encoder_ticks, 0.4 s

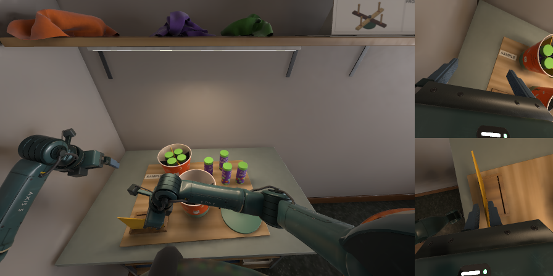R joints 43 8 -69 97 -136 76 -6, 382 121 109, 11 45 -89, 98 -17 4, 20. L joints 34 34 -18 104 -145 95 21, 554 288 227, 51 -3 -86, -5 -100 1, 110. Torso joints 484. Base. Camera 114 -20 627, 78 -19 -59, -23 -97 0
2536,2136,1260,3151,504,2915,1979,20,2437,2440,1843,3230,404,3124,2283,110,484,0,0,2048

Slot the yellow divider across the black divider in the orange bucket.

2536,2136,1259,3152,504,2915,1979,0,2437,2440,1843,3231,404,3124,2284,110,484,0,0,2048
